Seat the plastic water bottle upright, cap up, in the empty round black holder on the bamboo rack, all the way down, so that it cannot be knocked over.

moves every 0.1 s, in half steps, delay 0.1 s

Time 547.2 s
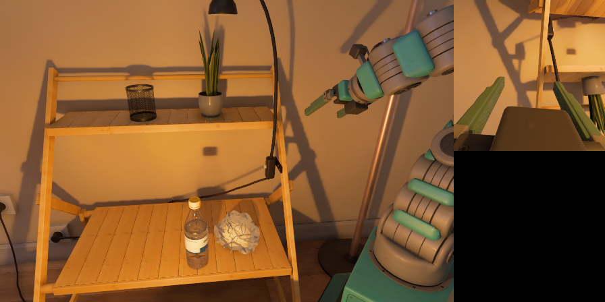C525 R562553425479559578402488483080e634495383

hold
R501506502
R501518502e500518500
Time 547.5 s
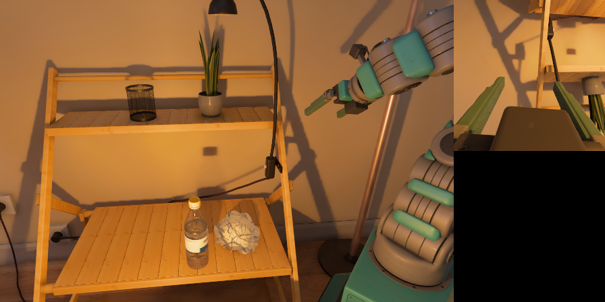C525 R563553425479559578402488483080e634496383

R498534501e500536500
R498546501e500544500
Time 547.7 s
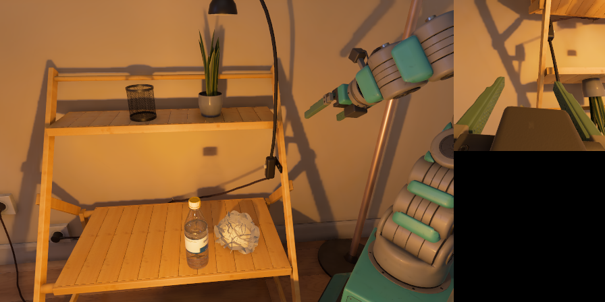C525 R563556425479559578402488483080e634497382

R501550502e499544498
R501546502e499542498
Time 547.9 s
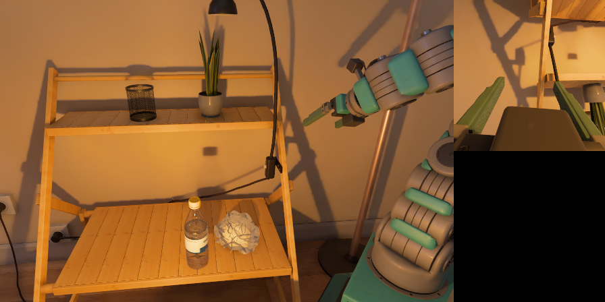C525 R562561425479559578402488483080e634502382

R500540500e500540500
R500534500e501538502
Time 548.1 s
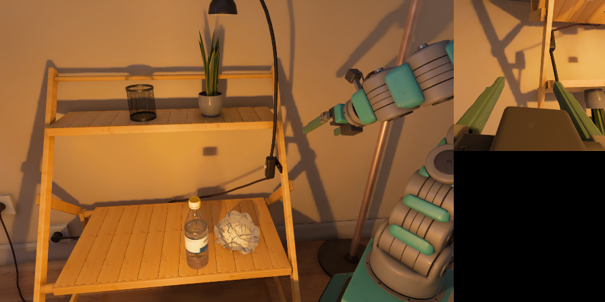C525 R563568425479559578402488483080e634509382

R500522500e502532504
hold
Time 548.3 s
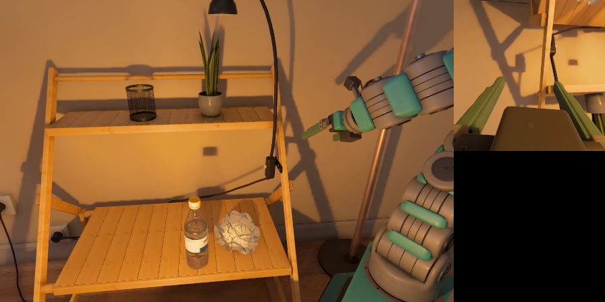C525 R563570425479559578402488483080e634511382

R499502503
hold
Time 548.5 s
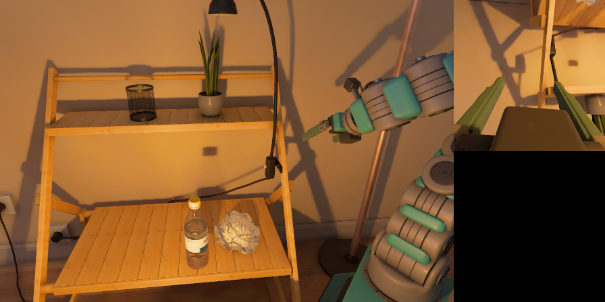C525 R562570425479559578402488483080e634513383

hold
hold
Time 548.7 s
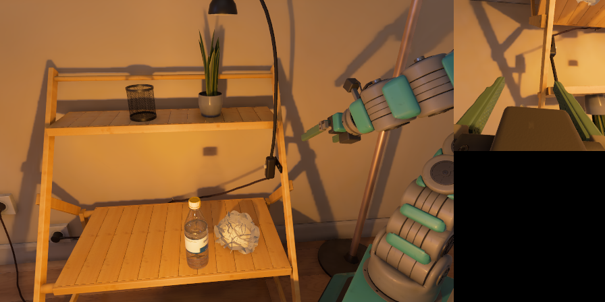C525 R562570425479559578402488483080e634513383

R500500500494500507500
R497502499487500515500
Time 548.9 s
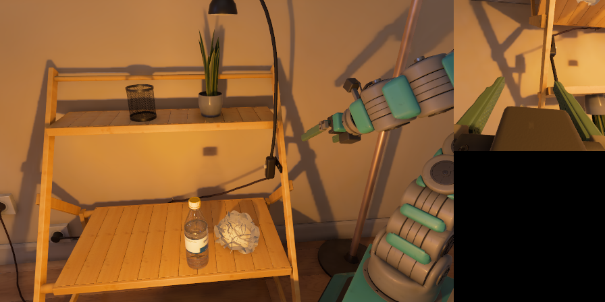C525 R562570425479560577402487483080e634513383

R495504498481500520500
R492506497476500524500
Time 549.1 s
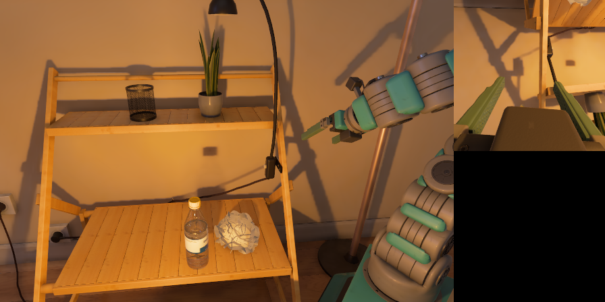C525 R562571425475563574403480484080e637513384

R489506496475500527500
R487508495472502526500
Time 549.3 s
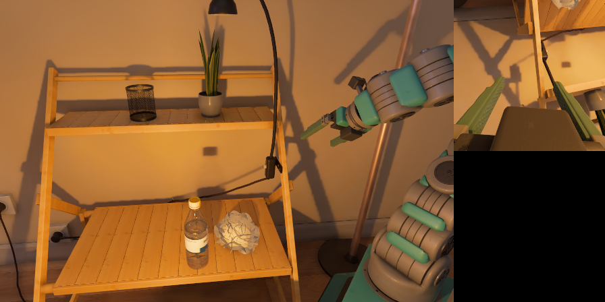C525 R561571424469566568406469487080e640514387

R482510495470504525500
R478512495469504523500
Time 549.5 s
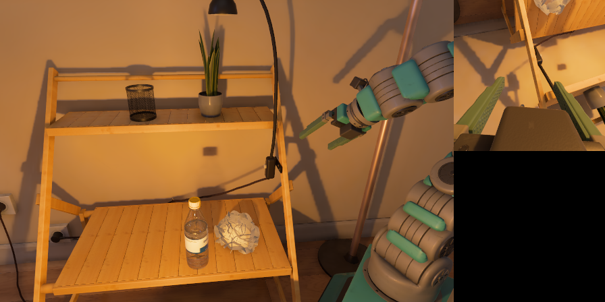C525 R559573423462571559410457494080e645515392

R475516494470504521500
R472516493470506521500
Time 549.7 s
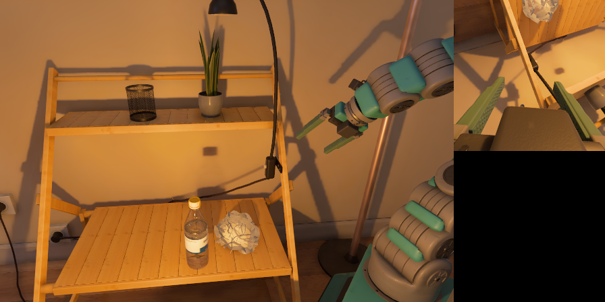C525 R557574423458574553413451499080e645515393

R470518492467508520500
R468520493466510518500
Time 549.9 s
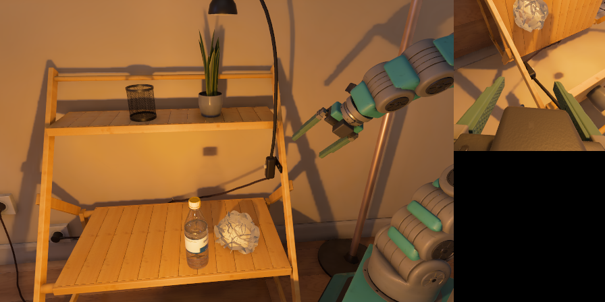C525 R553576422454577544418444510080e645516397

R461522492466510518500
R458526491468512517500
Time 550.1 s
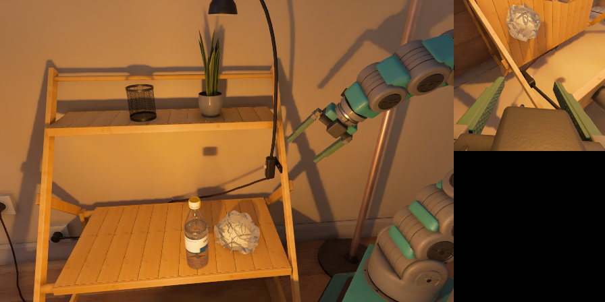C525 R550578421451578538421442518080e645516398

R456528490467512515500
R454530491467512513500
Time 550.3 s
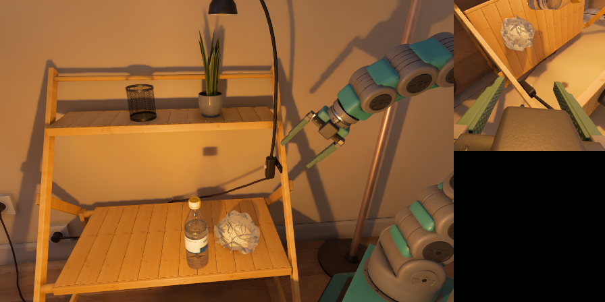C525 R545581420448580531426440529080e642517400

R451530490467514513500
R448532489467514513500
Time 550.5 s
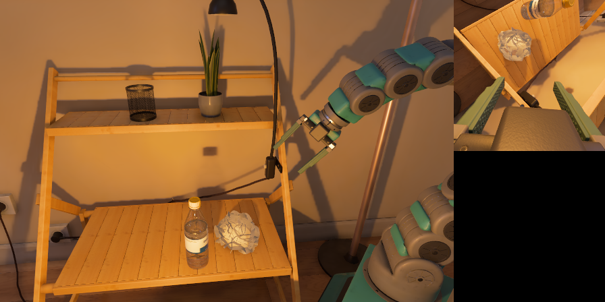C525 R540584418446581524430441541080e639518403

R447536490467514513500
R444536489467516513500
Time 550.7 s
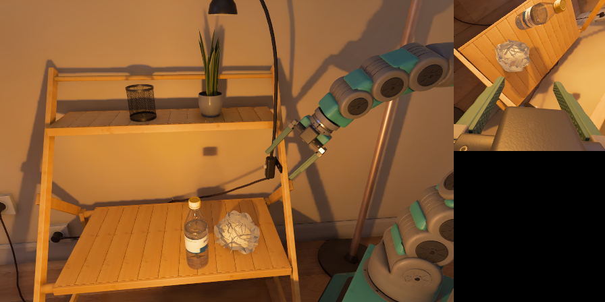C525 R532589417443581515437445555080e632519406

R444536489468516513500
R443540487467516511500
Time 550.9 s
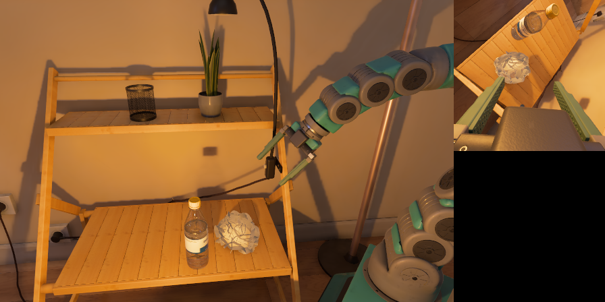C525 R528592416441580511442448563080e630519407

R441538488466516512500
R439540488466514512500
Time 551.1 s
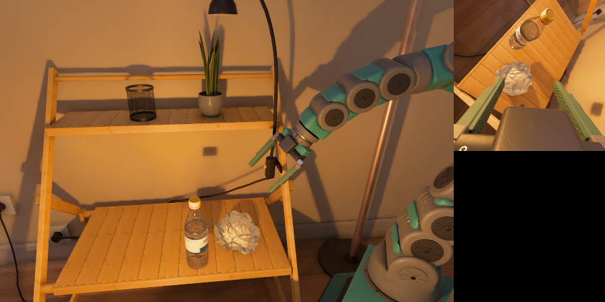C525 R521596414438579504448455572080e624520410

R440542486465514510500
R441542483466514512500
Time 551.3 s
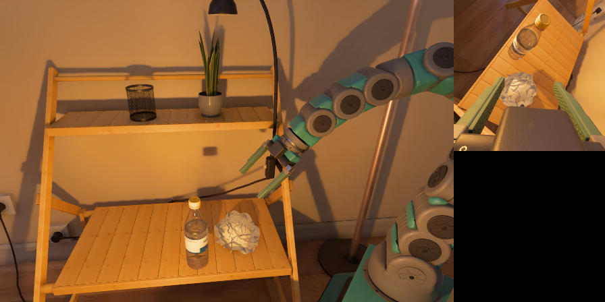C525 R515600413436576498453463580080e617522414

R444546484465514510500
R444546484467512509500
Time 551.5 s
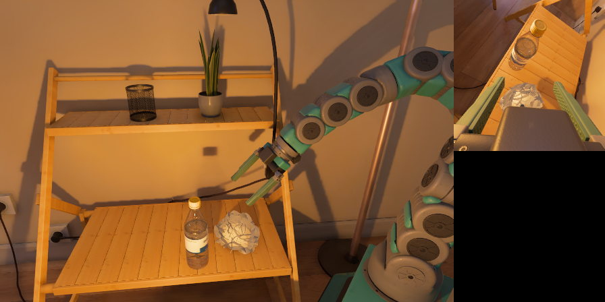C525 R507606410432573490461475589080e608527421

R443546482467512509500
R450544482467510509500
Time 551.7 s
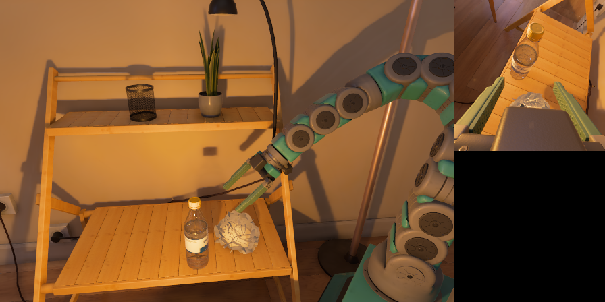C525 R502610409430570486464483592080e605529424

R460538485472508506500
R471526489480506505500
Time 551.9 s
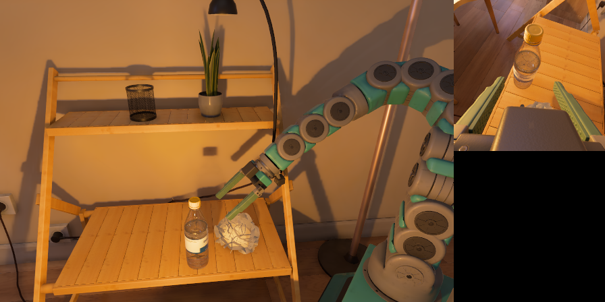C525 R496615407428566480468494594080e599534429

R486514493490504502500
R497504499
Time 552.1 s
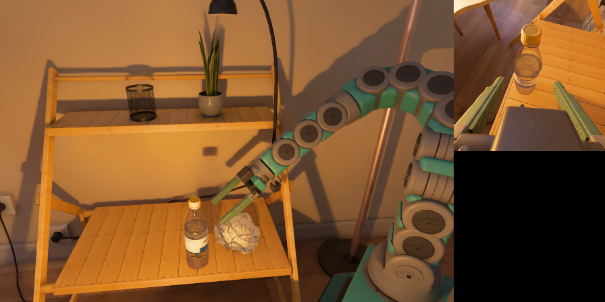C525 R494618406427564477470500595080e595538433

hold
hold
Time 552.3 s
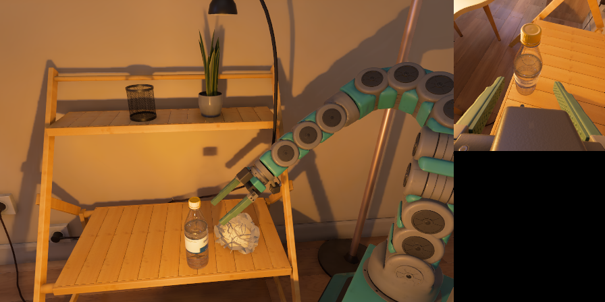C525 R494618406426564477470500595080e595539433

hold
hold
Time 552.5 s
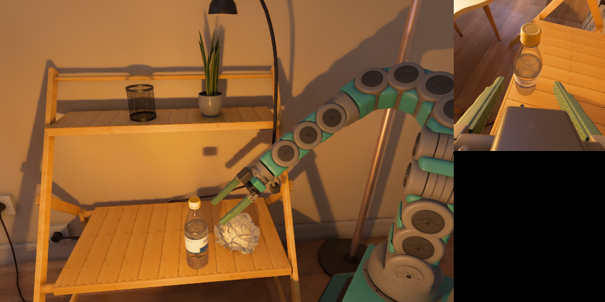C525 R493618406426564477470500595080e595539433

R485508492
R471518485498498501500
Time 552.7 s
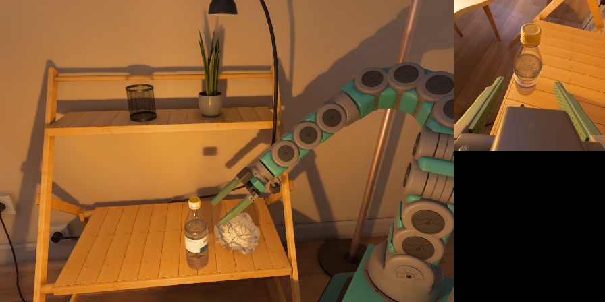C525 R493618406426564477470500595080e595539433

R463526482
R458530482
